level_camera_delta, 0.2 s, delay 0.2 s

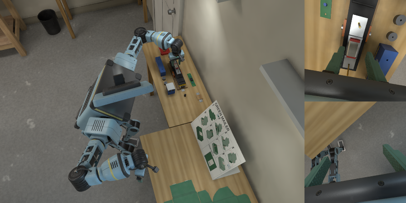R -112 1375 381, 0 100 0, -20 0 -98, 110. L 121 1525 1259, 1 100 0, -96 1 -26, 44. Base. Camera 1645, -4 86 51, 100 4 0

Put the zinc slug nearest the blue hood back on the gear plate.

R500500500 L442523462500500500500 B500500500
